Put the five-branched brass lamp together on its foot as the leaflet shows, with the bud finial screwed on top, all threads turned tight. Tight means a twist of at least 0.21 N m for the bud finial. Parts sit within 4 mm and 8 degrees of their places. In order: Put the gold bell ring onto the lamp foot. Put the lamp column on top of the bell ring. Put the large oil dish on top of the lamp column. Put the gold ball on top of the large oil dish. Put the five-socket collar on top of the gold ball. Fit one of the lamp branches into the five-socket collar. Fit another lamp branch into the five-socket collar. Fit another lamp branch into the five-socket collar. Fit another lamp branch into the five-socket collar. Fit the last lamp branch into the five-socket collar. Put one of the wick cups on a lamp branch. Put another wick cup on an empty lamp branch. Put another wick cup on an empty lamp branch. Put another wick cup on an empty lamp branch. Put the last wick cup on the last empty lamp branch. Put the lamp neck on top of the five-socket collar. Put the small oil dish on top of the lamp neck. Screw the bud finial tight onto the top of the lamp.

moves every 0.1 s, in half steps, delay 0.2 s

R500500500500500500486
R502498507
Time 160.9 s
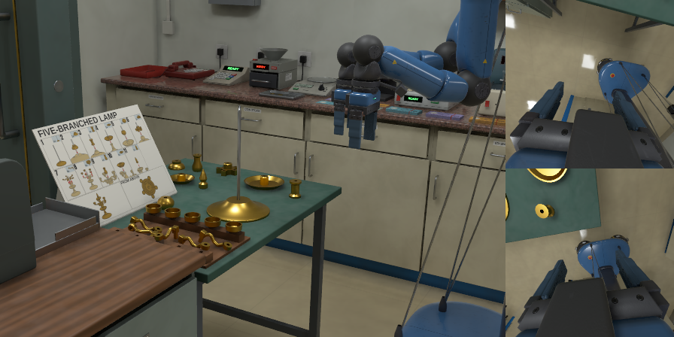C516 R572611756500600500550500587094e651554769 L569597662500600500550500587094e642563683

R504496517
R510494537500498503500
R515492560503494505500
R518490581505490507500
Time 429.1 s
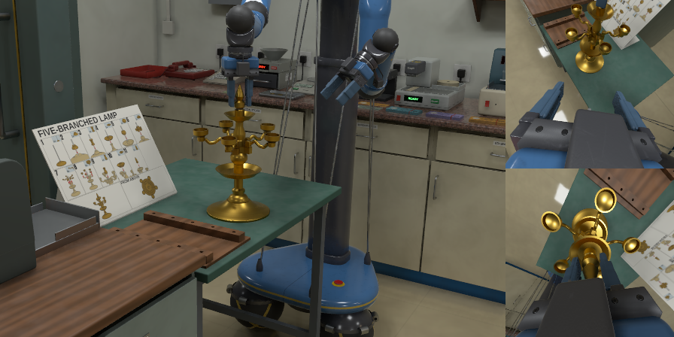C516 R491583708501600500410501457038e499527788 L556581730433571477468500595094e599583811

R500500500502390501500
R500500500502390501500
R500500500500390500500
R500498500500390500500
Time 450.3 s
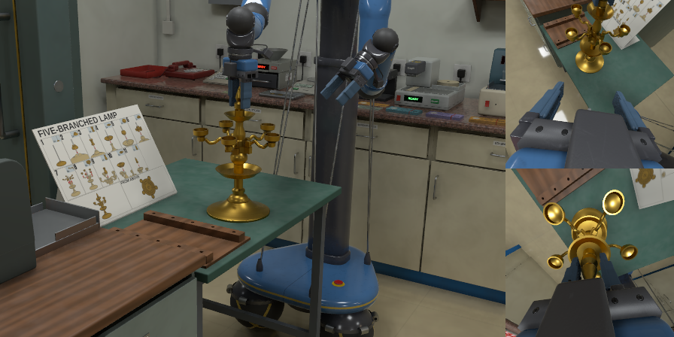C516 R490584708500600500420500560038e499529788 L556581730433571477468500595094e599583811

R500500500500392500500
R500500500500392500500
R500500500499390502500
R500500500499390502500
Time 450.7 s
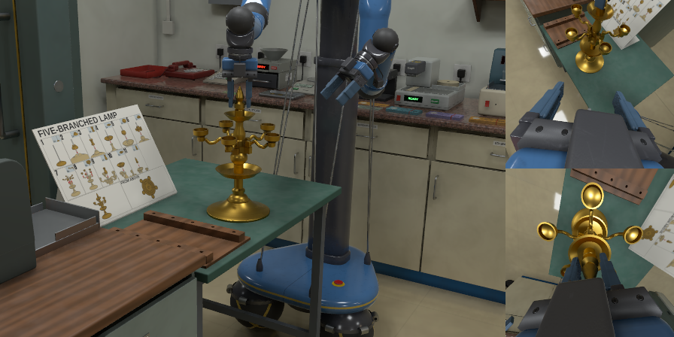C516 R490584708500600500402500481038e499528788 L556581730433571477468500595094e599583811

R502500501500392500500
R500498500500392500500
R500498500500394500500
R500498500500414500500
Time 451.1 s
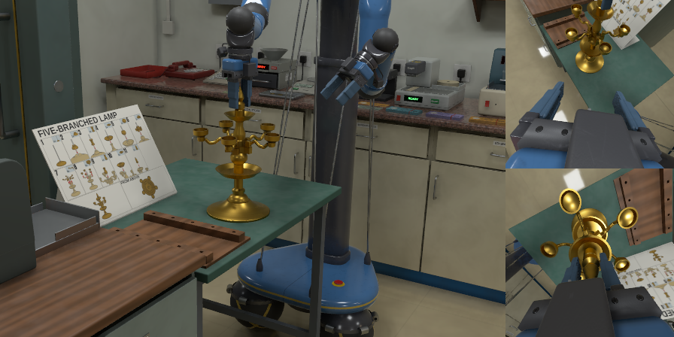C516 R491584708500600500448500415038e499528788 L556581730433571477468500595094e599583811

R500500500499438502500
R499500502499468502500
R500500503500490500500
hold
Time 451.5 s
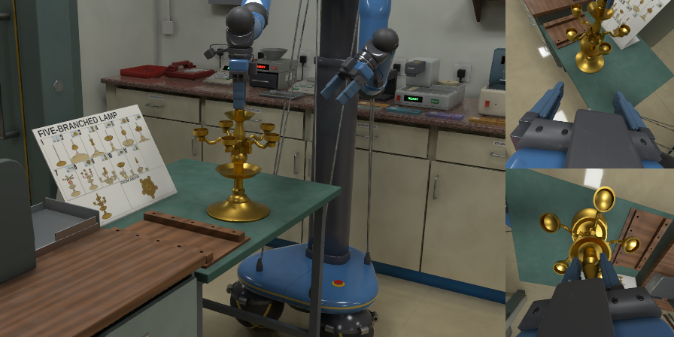C516 R490584708500600499494499400038e499529788 L556581730433571477468500595094e599583811

hold
R500500500500502500463
R500498500500504500500
R500498500500516500500
R500498500500532500500
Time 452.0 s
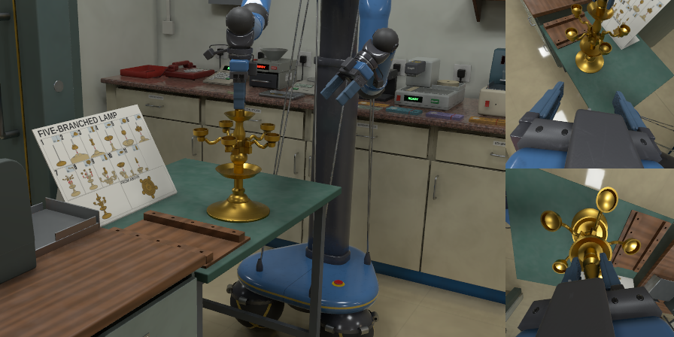C516 R490584708500600500493500400038e499529788 L556581730433571477468500595094e599583811

R500500500500550500500
R500500500500566500500
R502500501500574500500
R502500501500574500500
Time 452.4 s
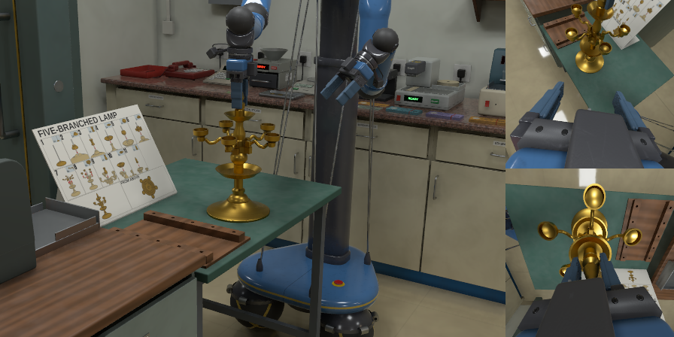C516 R490584708500600500458500409035e499528788 L556581730433571477468500595094e599583811

R502500504501574498500
R502500504501574498500
R502500504500574500500
R502500504500574500500
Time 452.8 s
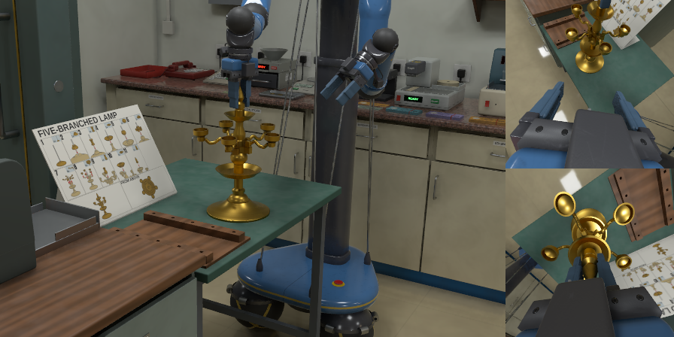C516 R490584708500600499416500446029e499528788 L556581730433571477468500595094e599583811

R502500504501574498500
R502500504501574498500
R502500504501574498500
R502500504501574498500
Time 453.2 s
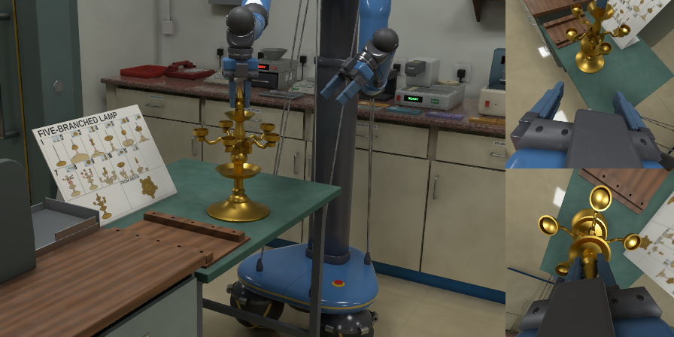C516 R490584708500600499400500500029e500529788 L556581730433571477468500595094e599583811

R500500506501574498500
R500500506501574498500
R502500504501574498500
R502500504501574498500
